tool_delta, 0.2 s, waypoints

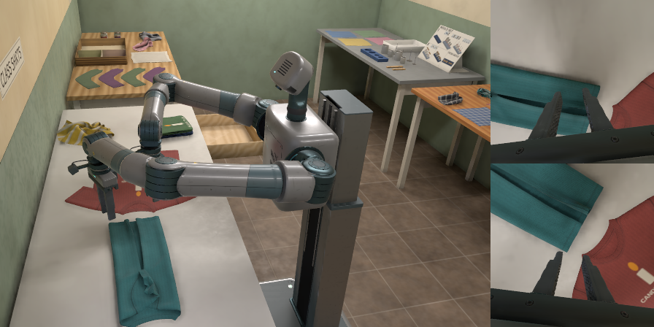R -300 923 1396, -2 100 -1, -63 -1 78, 37. L -426 913 1266, 3 100 1, -63 1 78, 40. Base. Camera 1805, 2 49 87, 100 -4 0

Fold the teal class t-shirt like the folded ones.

R507491519499501517500 L487520524500500517500 B500500500
